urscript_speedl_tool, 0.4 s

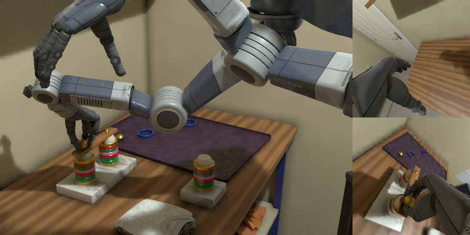R -272 564 1125, 0 100 0, 49 0 87, 21, tips 16 29 124, 24 64 125, 5 64 125, -10 43 56, -22 42 51. L -149 212 669, 0 100 0, 95 0 30, 96, tips 15 12 123, 21 -106 124, 4 -106 125, -13 -107 122, -28 -104 102. Base. Camera 721, 0 40 92, 100 1 0

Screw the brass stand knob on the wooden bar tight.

speedl(in_tool([-0.001, 0.002, 0.000, 0.00, 0.00, -0.27]), a=5) # right
rq_move(195) # right
set_thumb([-0.003, -0.035, 0.009]) # right
set_index([0.003, 0.022, 0.005]) # right
set_middle([-0.002, 0.015, 0.003]) # right
set_ring([0.000, 0.000, 0.000]) # right
set_little([0.000, 0.000, 0.000]) # right
speedl(in_tool([0.000, 0.000, 0.000, 0.00, 0.00, 0.00]), a=5) # left
rq_move(0) # left
set_thumb([0.000, 0.000, 0.000]) # left
set_index([0.000, 0.000, 0.000]) # left
set_middle([0.000, 0.000, 0.000]) # left
set_ring([0.000, 0.000, 0.000]) # left
set_little([0.000, 0.000, 0.000]) # left
set_base([0.000, 0.000, 0.000])
